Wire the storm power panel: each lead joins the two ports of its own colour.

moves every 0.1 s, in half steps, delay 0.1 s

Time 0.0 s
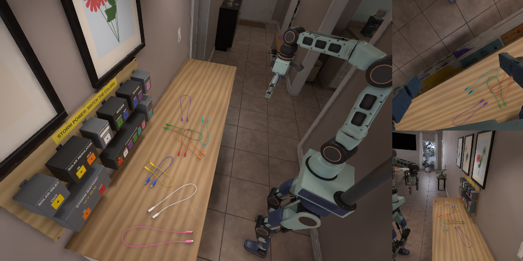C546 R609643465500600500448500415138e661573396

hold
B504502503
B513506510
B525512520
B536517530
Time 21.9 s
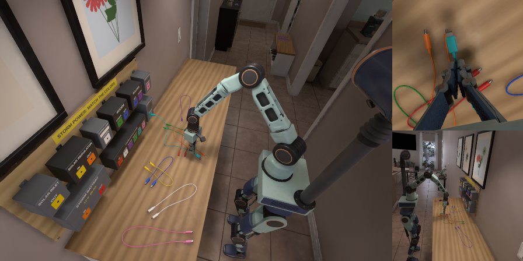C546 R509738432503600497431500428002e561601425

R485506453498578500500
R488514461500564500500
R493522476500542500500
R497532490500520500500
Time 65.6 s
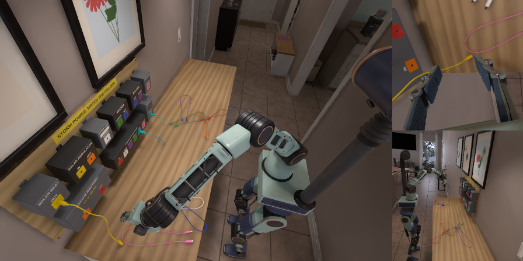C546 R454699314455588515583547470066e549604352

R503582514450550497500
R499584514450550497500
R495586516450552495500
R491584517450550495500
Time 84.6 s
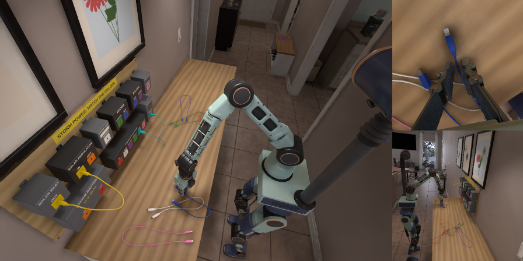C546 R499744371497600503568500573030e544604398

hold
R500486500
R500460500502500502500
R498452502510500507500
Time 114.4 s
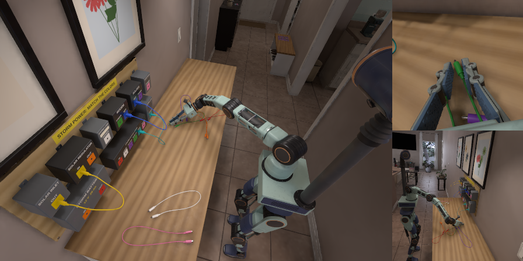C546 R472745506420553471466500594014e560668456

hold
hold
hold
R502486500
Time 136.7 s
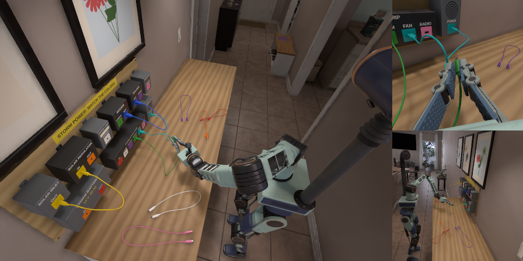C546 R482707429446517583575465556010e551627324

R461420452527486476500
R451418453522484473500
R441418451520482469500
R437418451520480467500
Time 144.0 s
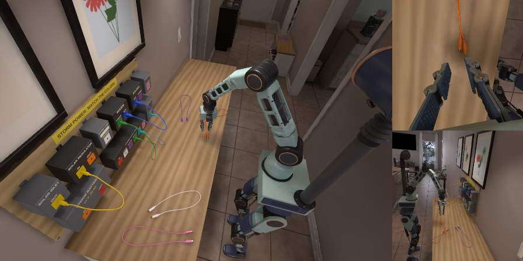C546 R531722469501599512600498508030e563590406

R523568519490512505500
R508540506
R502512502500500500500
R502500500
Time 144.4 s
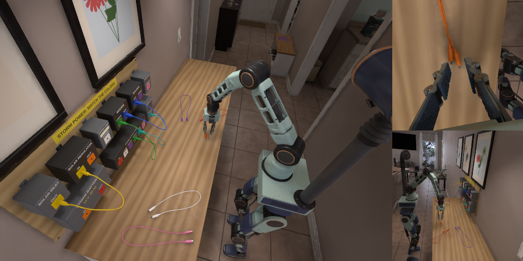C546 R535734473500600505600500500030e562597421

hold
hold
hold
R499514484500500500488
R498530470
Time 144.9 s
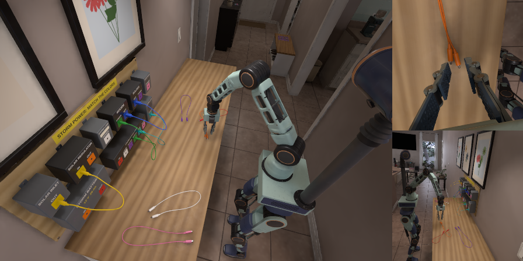C546 R535735472500600505600500500027e562597420

R497534474
R497534482
R500530494
R502524502e486516509
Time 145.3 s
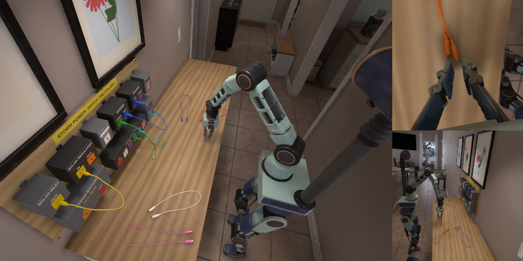C546 R535742468500600505600500500018e559600422

R500516508
R498510508
R500504506
hold
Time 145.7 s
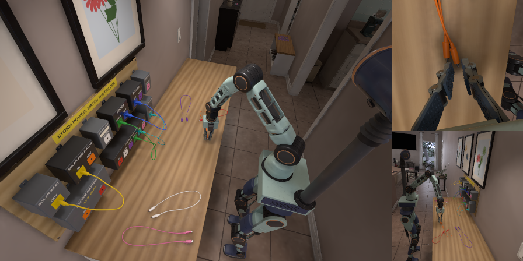C546 R535744469500600505600500500018e558602423

hold
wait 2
R500500500500500500482
hold
hold
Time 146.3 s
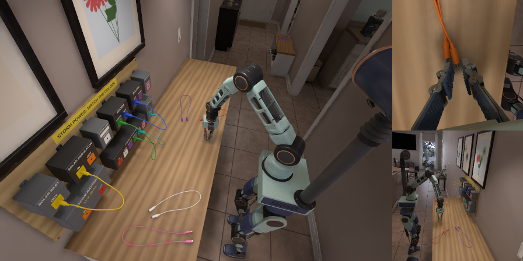C546 R535744469500600505600500500014e558602423

hold
hold
hold
R500496500
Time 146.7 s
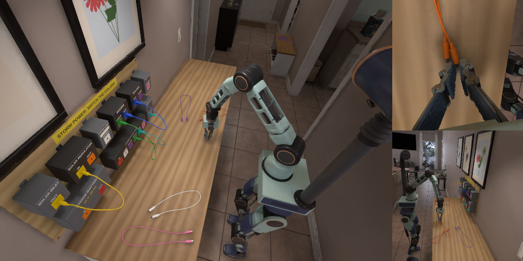C546 R535744469500600505600500500009e558602423

R498478500
R494466504500506500500
R486468507500514500500
R488486503500512500500
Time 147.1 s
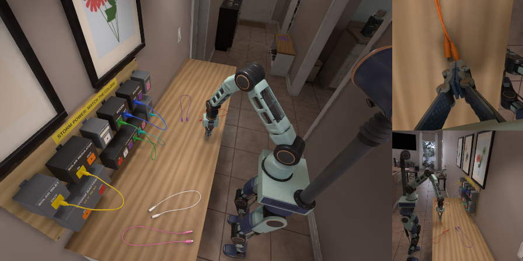C546 R534740470500600505600500498000e559600421

hold
hold
R506504494498494500513
R511510489496488500500
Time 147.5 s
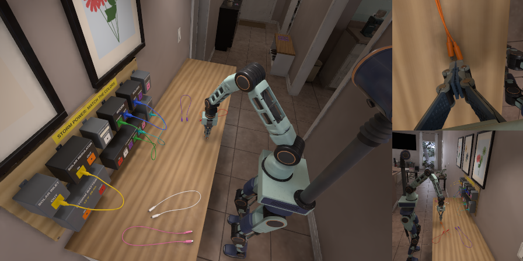C546 R533738470500600505600500493000e559599420

R511514489496490500500
R508516492496492500500
R504518496
R502518502
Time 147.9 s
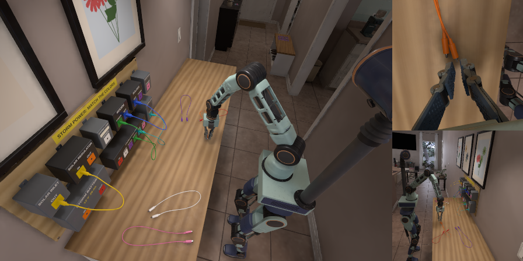C546 R535741468500600502600500500013e560600422

R500516502
R500512502
R500506502
hold
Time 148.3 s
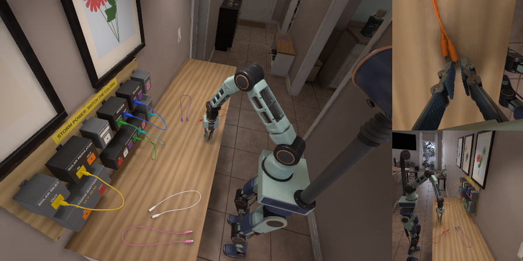C546 R535744468500600502600500501013e559602424

hold
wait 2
R498500498
hold
hold
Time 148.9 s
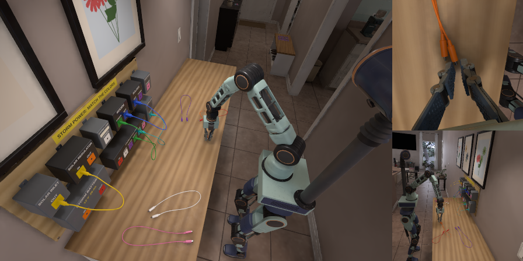C546 R535745468500600502600500501013e559602424

hold
R500502502
R500504502500500500487
hold
hold
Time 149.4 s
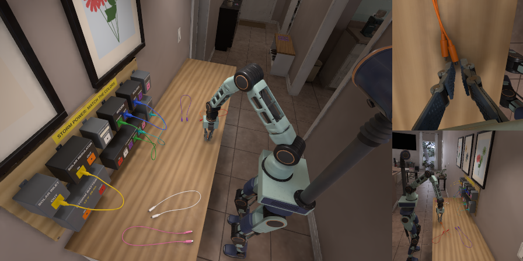C546 R535745468500600502600500501012e559603425

hold
hold
hold
R502500498
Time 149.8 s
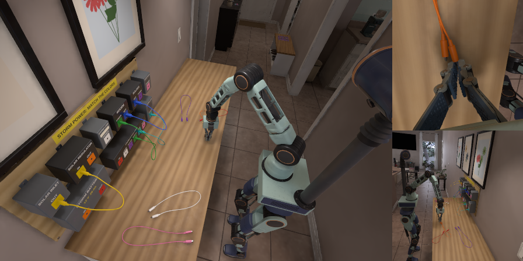C546 R535745468500600502600500501004e559603425

R503498488
R505494478
R503488476500504500500
R497486480500510500500
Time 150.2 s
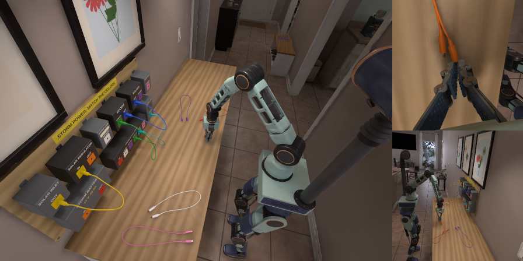C546 R536744465500600502600500500004e559600422

R485480487498520500500
R474476495498530500500
R459480512500542498500
R447490527500552498500e457528478
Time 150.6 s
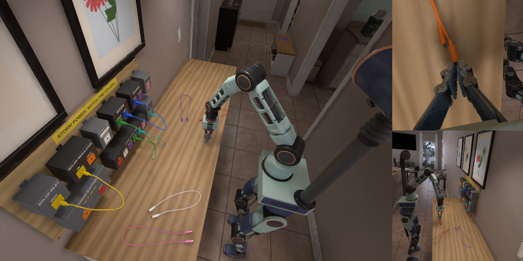C546 R532740463500600501598500482004e556600417

R440498535500558500500e453538487
R438500540502560502500e456542493
R438500542502562502500
R440502539502560500500
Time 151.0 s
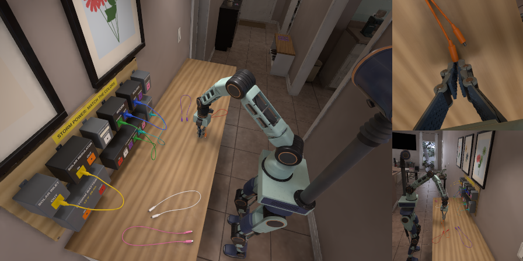C546 R519739471501600501581500441004e546609416

R450508531500550500500
R465516522500536502500
R481526513502520502500
R494530504
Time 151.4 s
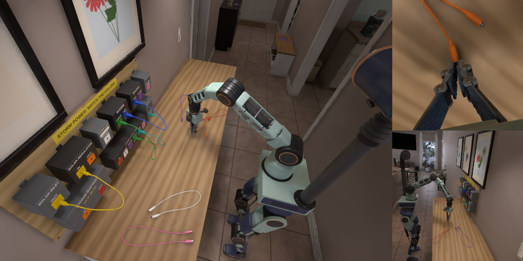C546 R509741477502600500557499418004e540619417

R500520500
hold
hold
hold
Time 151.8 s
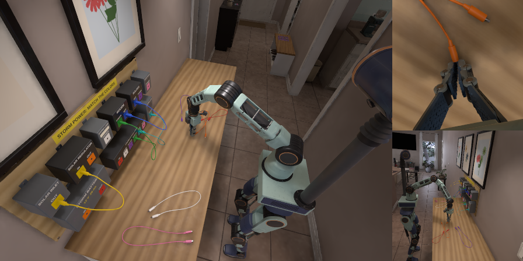C546 R509745478502600501556500417004e540620418

R500500500500502500524
hold
hold
hold
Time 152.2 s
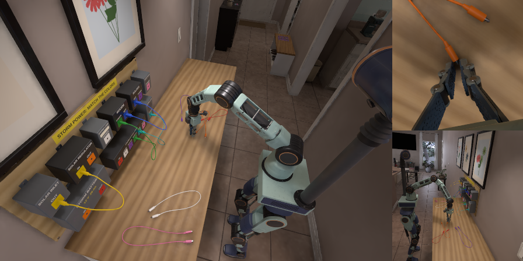C546 R509745478502600501555500417025e540620418

hold
hold
R500486500
R500460500
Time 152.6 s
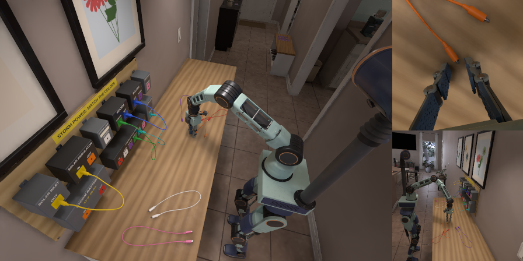C546 R509744478502600501555500417030e540619417

R502452502494512496500
R504466502485530491500
R506484504479546485500e487540523
R508496502475556483500e488558537
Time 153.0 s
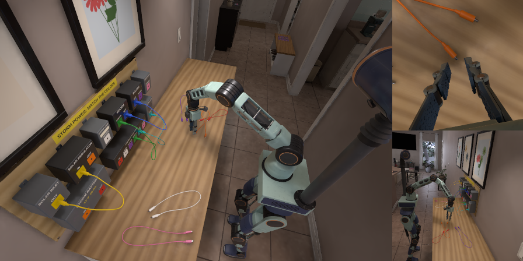C546 R509736478506600494542492409030e541618418

R510500501473560482500
R510500503473560482500
R508500504473560484500
R508500502473560484500
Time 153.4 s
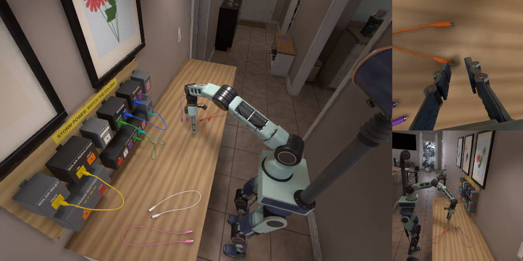C546 R511735479511594467490468406030e541635431

R508500502473562482500
R506500502473560482500
R506500504473562482500
R508498504473562484500
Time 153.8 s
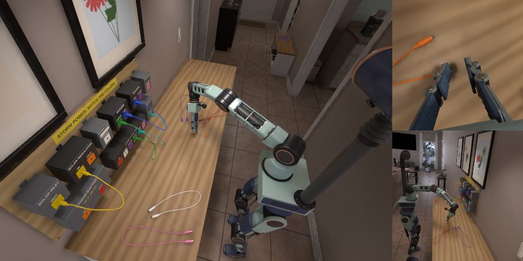C546 R512735479505585447450457425030e546645441

R508498502473562484500
R506498504473562482500
R504498504473560482500
R504498506473562484500
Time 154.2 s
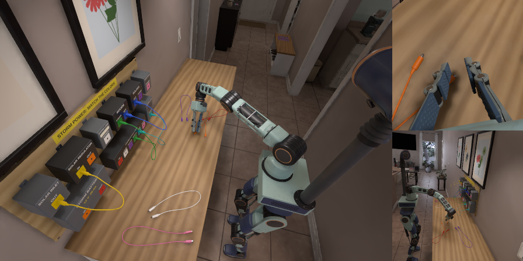C546 R514734481485571431415456473030e557654453

R506498504473560484500e519494513
R506498506473562482500
R506500506473560482500
R506498506475558481500
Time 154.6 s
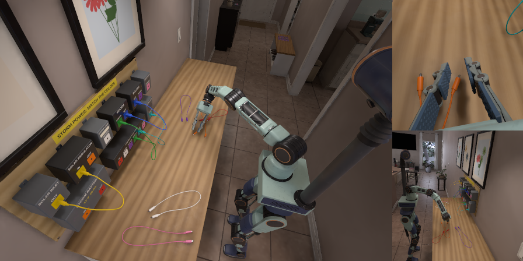C546 R515734482461560430408467523030e561651455

R506498506473560482500
R504496508473562482500
R506498508475560481500
R506498508475558481500e499456486
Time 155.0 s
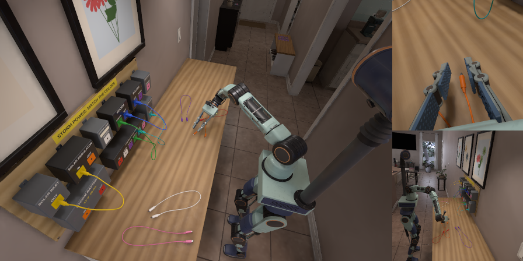C546 R516734483441554440423486563030e563644456

R506500506479546485500
R502500502
R500500500498504498500
hold
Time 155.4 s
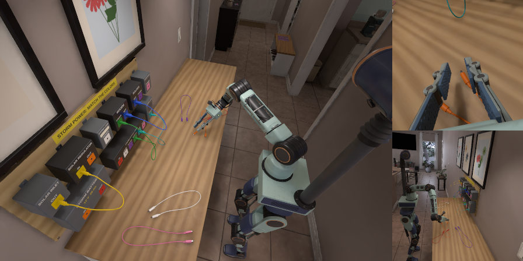C546 R517733484431553451442501582030e563638454

hold
R494502504502480500500
R490506509502462500500
R492514508500460500500
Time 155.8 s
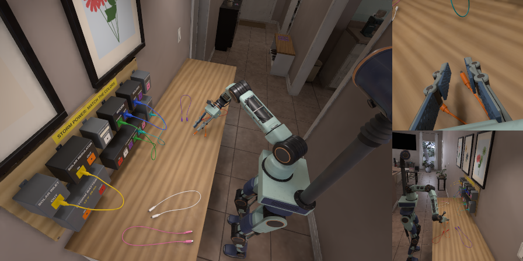C546 R516734484436554445434500575030e563640455

R494522504500466500500
R498536502500480502500
R500548500
R500542502
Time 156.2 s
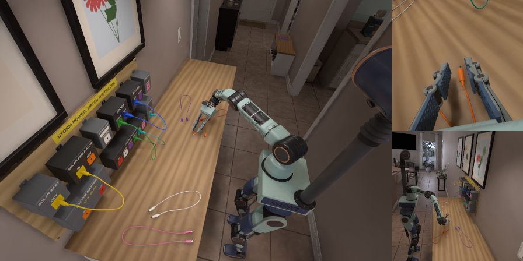C546 R515740485450553432420500560030e565657459

R500528500
R498514500
hold
hold
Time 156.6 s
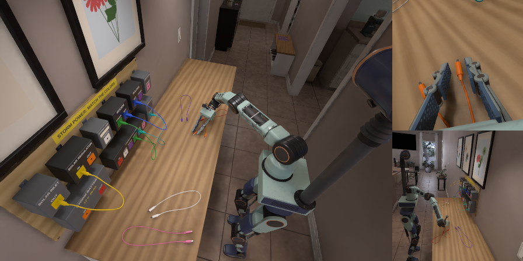C546 R516745486449553432420500560030e567662460

R500506500502500498470
hold
hold
hold
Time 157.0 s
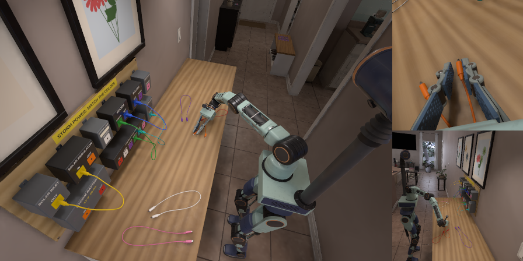C546 R516745485450553432420500560011e567662460

hold
hold
R496500500500502500500
R496474502
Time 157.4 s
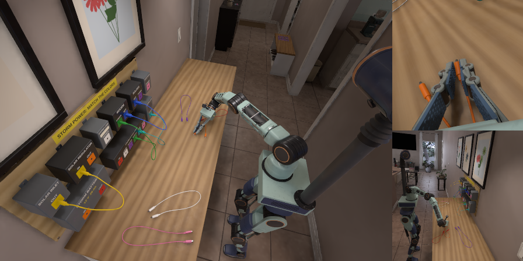C546 R516745486449553432420500560010e567662460

R498444504500502502500
R495422512504506506500
R491416525505512510500e499432490
R488410535505516512500
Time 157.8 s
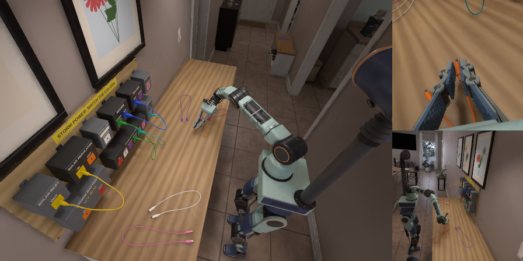C546 R514732488445553436423496564010e566653459

R486410541505520514500
R485404545507522516500
R484404543507522518500
R484408541507522518500
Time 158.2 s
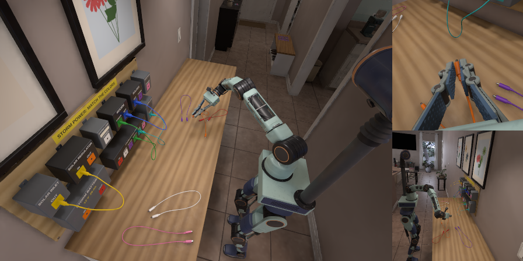C546 R511709497428548449436484575010e570634457

R484410543507522516500e513444483
R486410541507522514500e509446479
R486408537507522512500
R488412533504522508500
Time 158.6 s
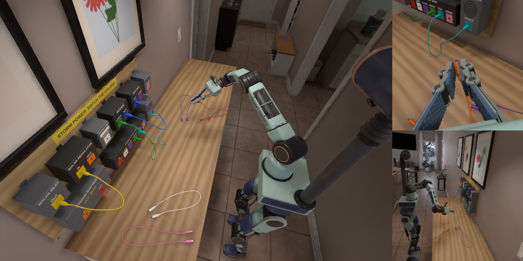C546 R508689506416542465452474584010e573621452

R488410531504522508500
R490412529504524506500
R491414525504524502500
R491414521502522498500
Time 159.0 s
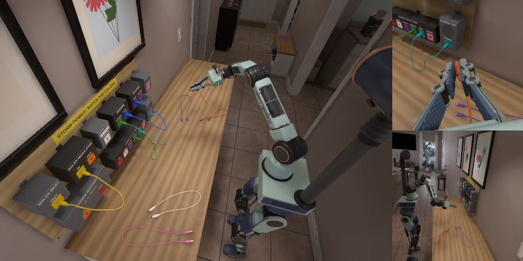C546 R506670512410540482468470590010e576608445

R491414519502522496500e501448452
R495418514502522494500e499452448
R495418510500524494500
R495420510500524492500
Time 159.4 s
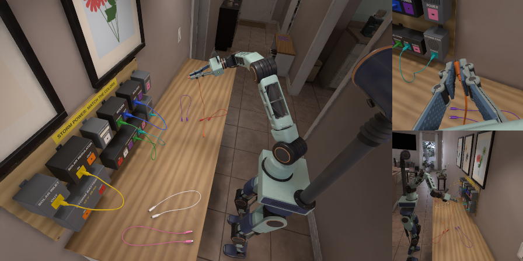C546 R504653515410543495481470594010e576600437

R495420510499522490500
R495418510499522490500
R494418508500522492500
R496418508500524492500
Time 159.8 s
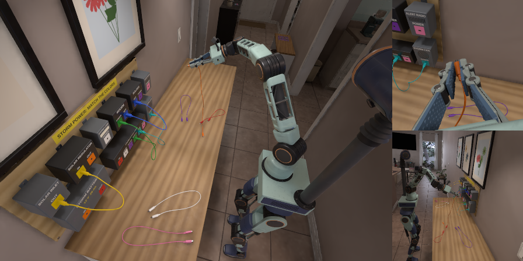C546 R503634518414550512497472596010e578590424

R497418510499524490500
R494420508499522490500
R492418508498522492500
R494418508498524492500
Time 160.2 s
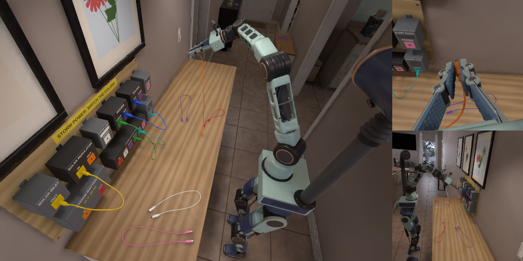C546 R503618519421556524510473596010e578587418

R496420508500524492500
R494422508500522492500
R494426508500520492500
R496458506500512496500
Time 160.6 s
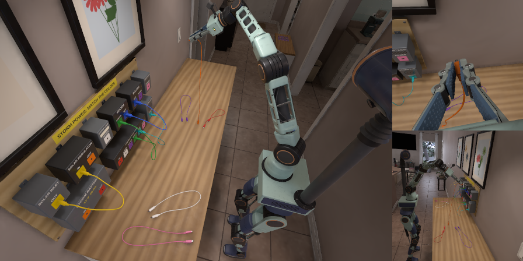C546 R502598521431562538526473593010e575588418

R498486502500504500500
hold
R500500500
hold
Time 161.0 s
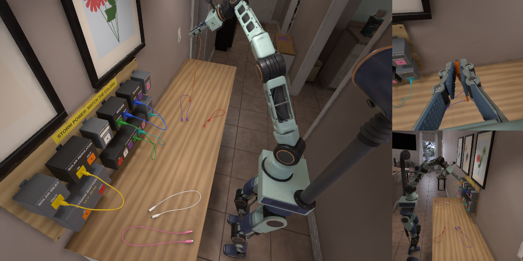C546 R502596522432562539528473592010e574588419

hold
hold
hold
hold
